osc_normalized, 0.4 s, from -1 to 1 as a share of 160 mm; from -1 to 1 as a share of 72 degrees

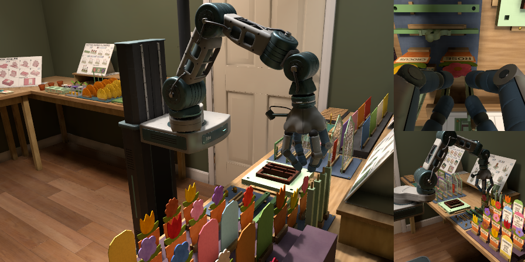R 598 -150 165, 12 0 -99, 70 71 9, 29, tips 0 -24 158, 24 0 158, 0 24 158, -24 0 158. Base. Camera 868 -980 552, -58 75 -32, 80 60 -4

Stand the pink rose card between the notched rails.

[-0.005, 0.001, -0.216, 0.000, 0.000, 0.000, 0.64, 0.000, 0.000, 0.000, 0.000, 0.000, 0.000, 0.000, 0.000, 0.000, 0.000, 0.000, 0.000, 0.000, 0.000, 0.000]
